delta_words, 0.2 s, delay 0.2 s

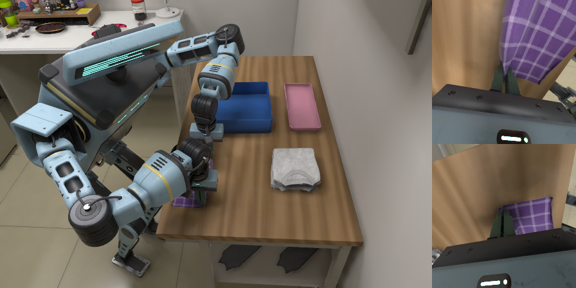R -89 856 688, 1 100 0, -100 1 10, 3. L -69 857 909, 0 100 0, -99 0 10, 7. Base. Camera 874, -3 67 74, 100 5 0

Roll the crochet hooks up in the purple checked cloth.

R right 11 up 41 near 2 tipaway 0 close 3 L right 12 up 41 near 1 tipaway 0 close 1 B500500500
